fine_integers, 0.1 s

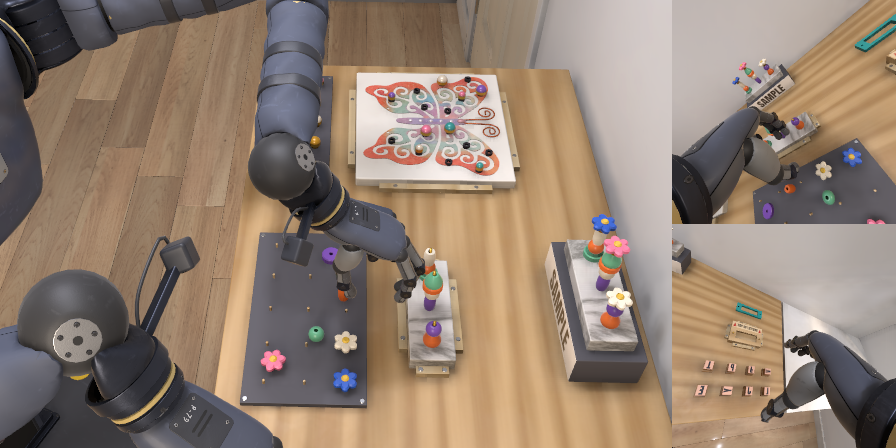R 588 -186 243, 0 0 -100, 100 0 0, 96, tips 15 -12 123, 21 106 124, 4 106 125, -13 107 122, -28 104 102. L 570 165 100, 2 0 -100, -91 -41 -2, 46, tips 15 -17 124, 23 -78 125, 6 -79 125, -10 -40 66, -21 -39 59. Camera 782 -426 890, -28 62 -73, 91 41 0
58760,-18565,24315,-22213,-22209,13,9600,1496,-1203,12307,2111,10565,12424,395,10633,12532,-1254,10668,12163,-2815,10436,10223,57025,16535,10048,-26282,16978,-249,4613,1520,-1709,12435,2335,-7776,12530,637,-7868,12537,-1006,-3993,6581,-2112,-3897,5942

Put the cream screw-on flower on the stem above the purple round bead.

58776,-18546,24313,-22213,-22213,3,9600,1492,-1200,12307,2112,10562,12425,393,10631,12533,-1256,10666,12164,-2816,10434,10224,55533,14628,7932,-27522,15013,-153,4679,1521,-1609,12435,2335,-7676,12530,637,-7768,12537,-1011,-3996,6578,-2155,-3880,5950
